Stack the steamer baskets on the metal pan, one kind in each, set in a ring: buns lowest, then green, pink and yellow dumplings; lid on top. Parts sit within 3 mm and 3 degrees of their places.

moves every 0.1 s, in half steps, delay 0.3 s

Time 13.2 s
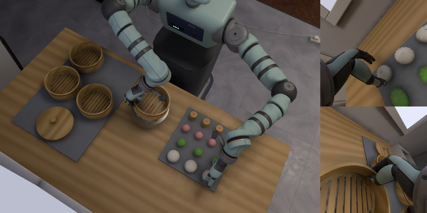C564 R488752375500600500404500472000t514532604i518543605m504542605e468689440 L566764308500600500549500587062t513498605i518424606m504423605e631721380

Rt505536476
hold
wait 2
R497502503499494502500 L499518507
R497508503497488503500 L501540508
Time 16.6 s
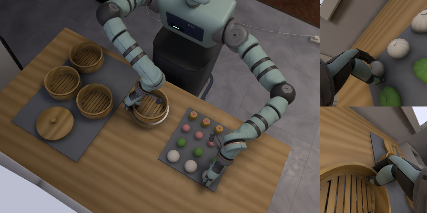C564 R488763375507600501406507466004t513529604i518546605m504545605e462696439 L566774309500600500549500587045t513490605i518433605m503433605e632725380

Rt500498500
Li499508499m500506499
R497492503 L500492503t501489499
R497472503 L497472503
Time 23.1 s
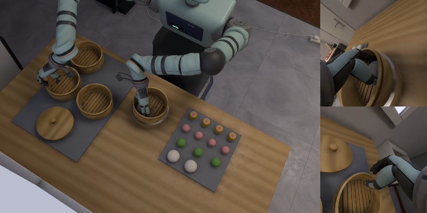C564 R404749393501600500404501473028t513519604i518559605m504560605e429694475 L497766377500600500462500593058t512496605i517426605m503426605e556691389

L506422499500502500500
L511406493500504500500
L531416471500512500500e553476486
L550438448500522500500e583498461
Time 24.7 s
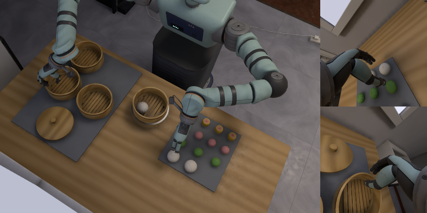C564 R404749393500600500404501473028t513519604i518559605m504560605e429694475 L534753335500600500530500595058t512496605i517426605m503426605e613702376

L538530459499510502500
L523520475
L510508490498502499500
hold
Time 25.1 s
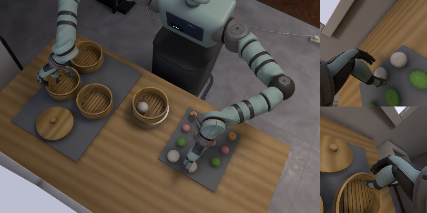C564 R404749393500600500404501473028t513519604i518559605m504560605e429694475 L547762321500600500548500588058t512496605i517426605m503426605e623709378

hold
hold
hold
hold
L497496503
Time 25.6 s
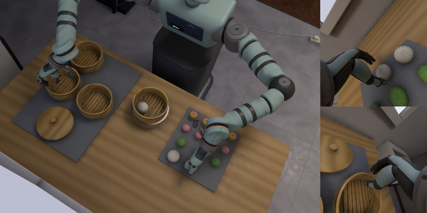C564 R404749393500600500404501473028t513519604i518559605m504560605e429694475 L549764319500600500549500587058t512496605i517426605m503426605e624711378

L496496505
hold
hold
hold
L502518501t500502500i500498500m500498500
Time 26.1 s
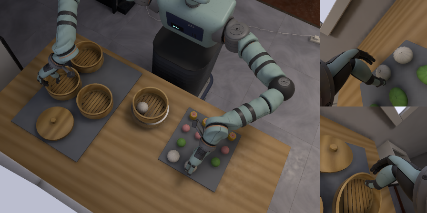C564 R404749393500600500404501473028t513519604i518559605m504560605e429694475 L548764319500600500549500587058t512496605i517426605m503426605e624711378

L503538500502498501500
L503542500
L502534501e491510495
L502518504
hold
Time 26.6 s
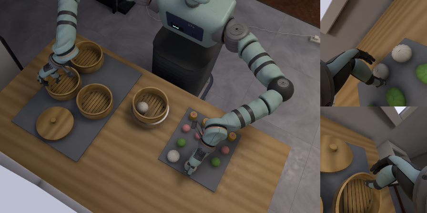C564 R404749393500600500404501473028t513519604i518559605m504560605e429694475 L548768319500600500548500587060t512497605i517424605m503424605e623713377

L500498503
hold
Lt500498500i500502500m500503500
Lt500493500i500508500m500508500
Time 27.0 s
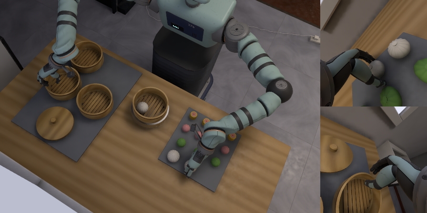C564 R404749393500600500404501473028t513519604i518559605m504560605e429694475 L549773319499600500548500588061t512498605i517424605m503424605e623714377

Lt500489500i500511500m500512500
R500496503 Lt500489500i500511500m500511500
Lt500491500i500505500m500505500
Lt500499500i500501500m500500499
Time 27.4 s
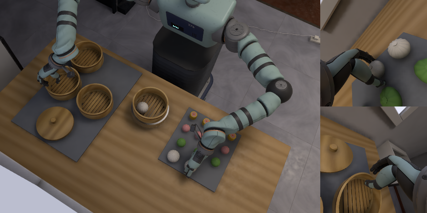C564 R404749393500600500404501473028t513519604i518559605m504560605e429694475 L548774319499600500548500588056t512496605i517427605m503427605e623714377

Lt501495499i500502499m500501499
Lt501490499i500505499m500502499
L500494503i500506499m500503500
L500476503t500489499i500508500m500505500
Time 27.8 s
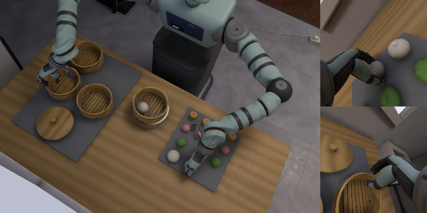C564 R404749393500600500404501473028t513519604i518559605m504560605e429694475 L548774319499600500548500588045t512491605i517433606m503434605e623714377

L498456509i500508499m500506499
L485442529498504499500t500489499i500508499
L470436550500510500500
L457442566500516500500
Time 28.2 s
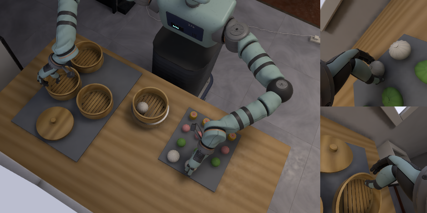C564 R404749393500600500404501473028t513519604i518559605m504560605e429694475 L548771319500600500548500588041t513488605i518435605m503435605e623713377

L451450576500522500500
L447456581500524500500
L446462582500524500500
L445468584503524500500
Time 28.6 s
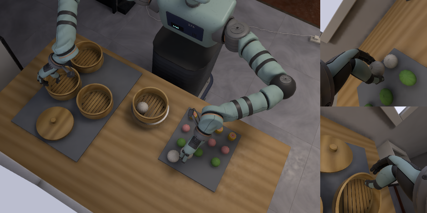C564 R404749393500600500404501473028t513519604i518559605m504560605e429694475 L541759330500600500556501583039t512488605i518436605m503436605e624708378

L445470584503524500500t501489498i500508499m500505500
L445474587500524500500e464482491
L445480587500524500500
L445488587500522500500
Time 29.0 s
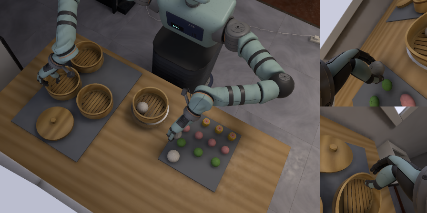C564 R404749393500600500404501473028t513519604i518559605m504560605e429694475 L529751348500600500570500572037t512487605i518437605m503437605e620705378

L446496582502520501500
L458514564502514501500
L473530543
L490534522
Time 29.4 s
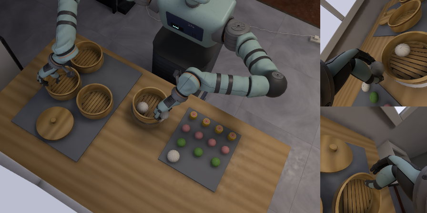C564 R404749393500600500404501473028t513519604i518559605m504560605e429694475 L517748366500600499581501558036t513486604i518438605m503438605e612702376

L498530509
L502516501
hold
L502498501
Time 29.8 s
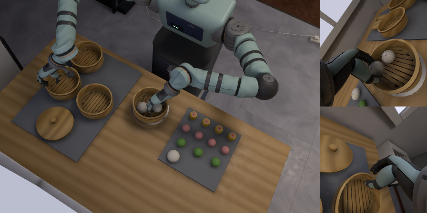C564 R404749393501600500404501473028t513519604i518559605m504560605e429694475 L511755374500600500584500555035t513486604i518438605m503438605e605704374

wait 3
L504496501
hold
hold
L502498501
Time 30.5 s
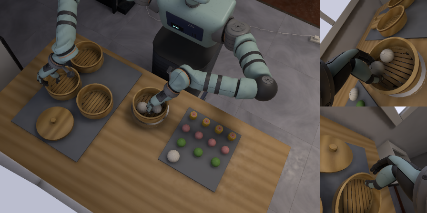C564 R404749393500600500404501473028t513519604i518559605m504560605e429694475 L511757374499600500584500555035t513486604i518438605m503438605e605705374

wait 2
L500516503500502500500
L499536502501504498500
L500540500
L502532501
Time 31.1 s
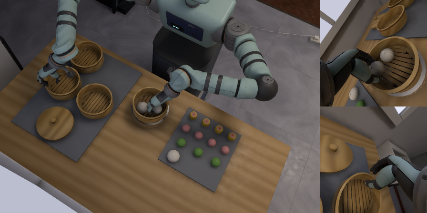C564 R404749393500600500404501473028t513519604i518559605m504560605e429694475 L512757374499600500584500555035t513486604i518438605m503438605e605705374

L502516504
L502502504
hold
hold
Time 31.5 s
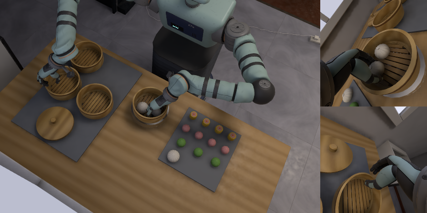C564 R404749393501600500404501473028t513519604i518559605m504560605e429694475 L511765374500600501584499554035t513486604i518438605m503438605e604710373

Lt500492499i500505499
Lt500497500i500502500m500501500
Lt500501500i500499500m500499500
Lt500501500m500498500
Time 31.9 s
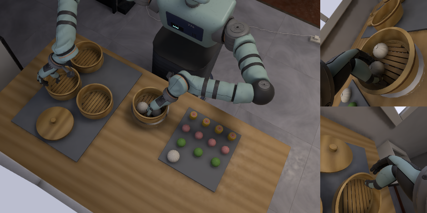C564 R404749393500600500404501473028t513519604i518559605m504560605e429694475 L511766374500600501584499554035t513486604i518438605m503438605e604710373

Lt500502500i500498500m500498500
Lt500502500i500498500m500497500
Lt500505500i500494500m500493500
Lt500509500i500490500m500490500
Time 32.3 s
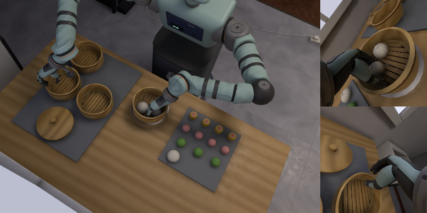C564 R404749393500600500404501473028t513519604i518559605m504560605e429694475 L511766374500600501584499554039t512488604i518436605m503436606e604710373

Lt500507500
Lt500503500
hold
hold
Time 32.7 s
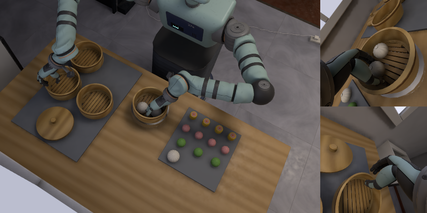C564 R404749393500600500404501473028t513519604i518559605m504560605e429694475 L511766374500600501584499554054t512494605i518428605m503428606e604710373

L502494501
L502476501
L502456501
L502438501
L504430495
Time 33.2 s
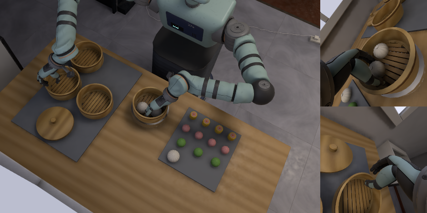C564 R404749393500600500404501473028t513519604i518559605m504560605e429694475 L511765374500600501584499554058t512496605i518425605m503426606e604710373

L513444474500496500500
L523468449500494500500
L532492428500490500500
L537508416500486500500e524512502
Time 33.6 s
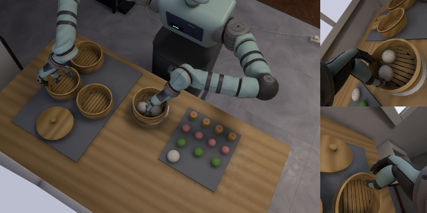C564 R404749393500600500404501473028t513519604i518559605m504560605e429694475 L512752373500600500584500554058t512496605i518425605m503425606e605704374

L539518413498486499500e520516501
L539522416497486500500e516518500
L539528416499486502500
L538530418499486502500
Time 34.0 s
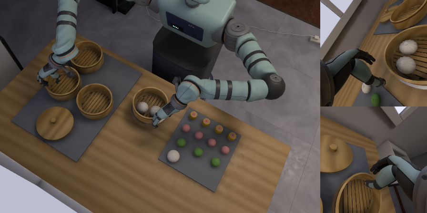C564 R404749393500600500404501473028t513519604i518559605m504560605e429694475 L519752356500600501579499561058t512496605i518425605m503425606e611704375

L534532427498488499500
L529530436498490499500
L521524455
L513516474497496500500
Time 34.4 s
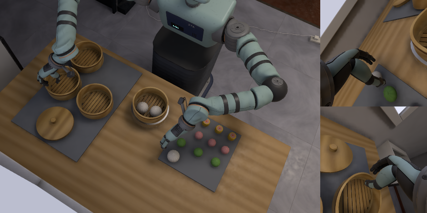C564 R404749393500600500404501473028t513519604i518559605m504560605e429694475 L527759337500600501573499569058t512496605i518425605m503425606e615708375

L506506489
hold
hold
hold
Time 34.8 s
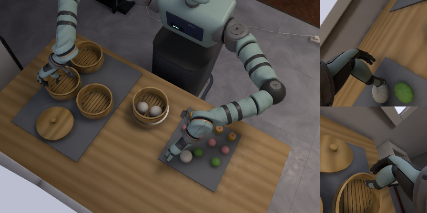C564 R404749393500600500404501473028t513519604i518559605m504560605e429694475 L531764328500600500570500572058t512496605i518425605m503425606e616712375

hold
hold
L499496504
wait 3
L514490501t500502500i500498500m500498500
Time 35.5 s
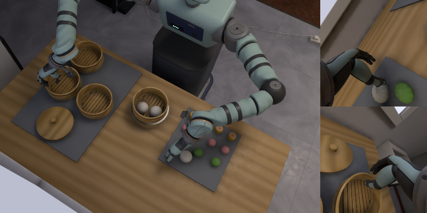C564 R404749393500600500404501473028t513519604i518559605m504560605e429694475 L531764328500600500570500572058t512496605i518425605m503425606e616712375

L530484504
L546488504
L554496503
L543504504
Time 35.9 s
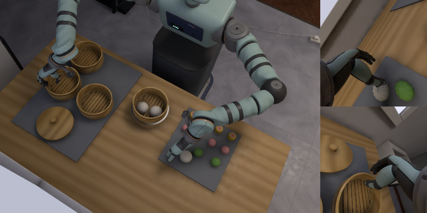C564 R404749393501600500404501473028t513519604i518559605m504560605e429694475 L533763328500600500570500572059t512497605i518424605m503425606e617712375

L527508504
hold
L503498503
hold
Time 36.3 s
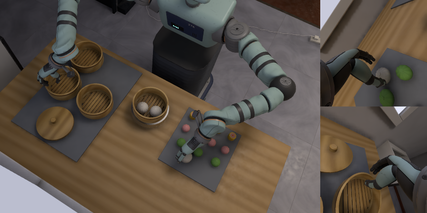C564 R404749393500600500404500473028t513519604i518559605m504560605e429694475 L542763329500600500570500572061t512497605i518424605m503424606e625711378

hold
L504518498
L507540495
L504542498
L502532501
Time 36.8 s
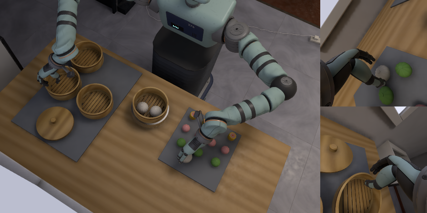C564 R404749393500600500404501473028t513519604i518559605m504560605e429694475 L543764329500600500570500572061t512497605i518424605m503424606e626711379

L500518503
hold
hold
hold
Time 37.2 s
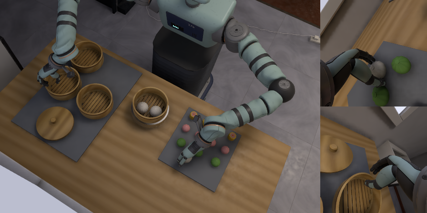C564 R404749393500600500404501473028t513519604i518559605m504560605e429694475 L544773328500600500570500572061t512498605i518424605m503424606e626715378

Lt500495500i500506500m500505500
Lt500489500i500511500m500511500
Lt500488500i500512500m500512500
Lt500494500i500503500m500507500
Lt501498500i500501500m500499499
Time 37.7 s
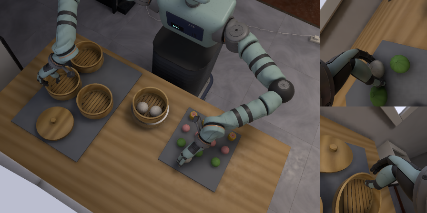C564 R404749393500600500404501473028t513519604i518559605m504560605e429694475 L544774328500600500570500572059t512497605i518425605m503425606e626715378

Lt501493499i500503499m500499499
Lt501490499i499506499m500501499
Lt500492499
R510496498 L500484503t500490499i499509499m501505499
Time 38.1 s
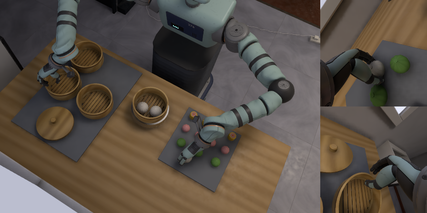C564 R404749393500600500404501473028t513519604i518559605m504560605e429694475 L544774328500600500570500572045t512490605i518432605m503433606e626715378

R528496487 L500464503m501505499
R551502475 L494444513500504500500t500490499
R574512462 L482426535500512500500t500489499m500504500e493468502
R581518457 L473424553500520500500
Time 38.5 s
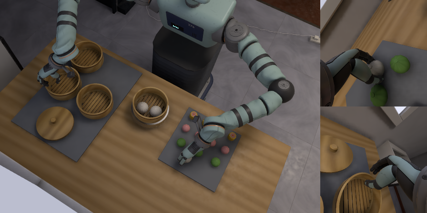C564 R405749393500600500404501473028t513519604i518559605m504560605e429694475 L544773328500600500570500572042t513488604i517433605m503433605e626715378

R577522459 L464434564500530500500i500508500
R562522468 L458444571502534501500
R542520480 L456454577502536501500
R523512490 L453460580500536500500
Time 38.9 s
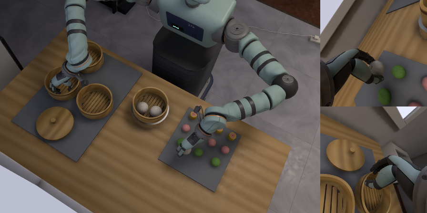C564 R419752385500600500404500473028t513519604i518559605m504560605e434694466 L540759334500600500576500566039t512486605i517435605m504435605e626709379

L452464582501536498500
R500498503 L451468583501536498500t502488498i500509498m500505499
L451474583500536500500
L452482585502536501500
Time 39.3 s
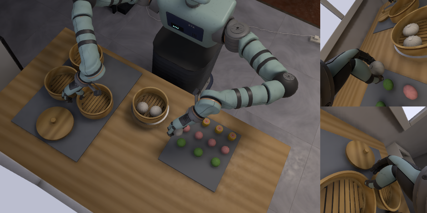C564 R429756379500600501404500473028t513519604i518559605m504560605e438696459 L531749350500600500590500544037t512486605i518436606m504436605e624706379

L452488585502536501500
L452498585502536501500e449498487
L452508585502534501500e444506486
L458526574500526500500e447516486
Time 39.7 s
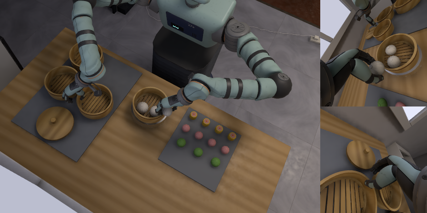C564 R429757379500600500404500473028t513519604i518559605m504560605e438696458 L520744368500600500598500518036t513485604i518437605m504437605e617704377

L471546551500514500500
L485550529502506501500
L496542512
L502526504
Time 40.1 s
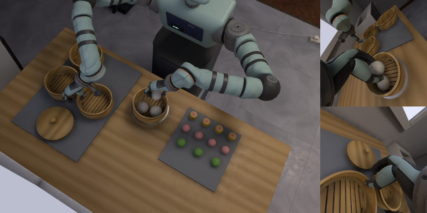C564 R429757379500600500404501473028t513519604i518559605m504560605e438696458 L510747385500600500600500494035t513485604i518437605m504437605e606705374

hold
hold
hold
hold
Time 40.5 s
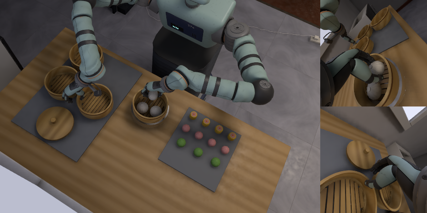C564 R429757379500600500404501473028t513519604i518559605m504560605e438696459 L508756389500600501600500491035t513485604i518437605m504437605e603710372

hold
R499498504
L500498503
hold
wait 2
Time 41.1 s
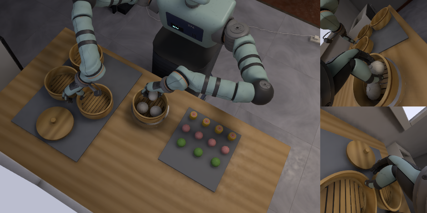C564 R429757379500600500404501473028t513519604i518559605m504560605e438696459 L508757389500600501600500491035t513485604i518437605m504437605e603710372

R502510501 L502518501498502499500
R502526501 L499538502
R502540501 L499540502
R502544501 L502532501
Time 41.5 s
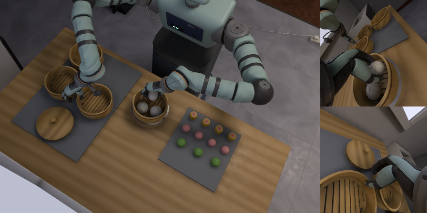C564 R429757379500600500404501473028t513519604i518559605m504560605e438696459 L508757389500600500600500491035t513485604i518437605m504437605e603710372

R500534503 L502516501
R502522504
R502510504 Lt500489498i500507499
hold
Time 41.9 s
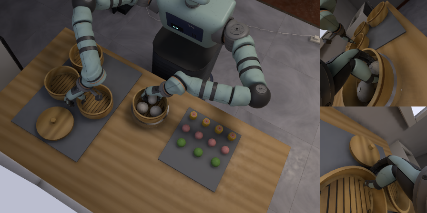C564 R429766379500600501404501473028t513519604i518559605m504560605e437700457 L508766389501600500600500490035t513485604i518437605m504437605e602715372

hold
hold
R502496501t500504500i500497500m500496500 Lt500495500i500504500m500502500
Lt501500500i499500500m500501500
